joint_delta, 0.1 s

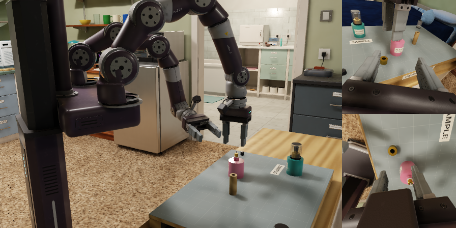R joints 13 33 26 97 0 24 -45, 432 -275 807, 0 0 -100, 53 -85 0, 50. L joints -21 60 35 74 -74 -73 -170, 409 -161 799, -3 -97 -24, -100 4 -1, 72. Torso joints 659. Base. Camera -282 -1084 1189, 48 84 -26, 86 -50 -2

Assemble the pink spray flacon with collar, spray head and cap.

R472547510467495471377500 L500499500501500500499500 B500500500
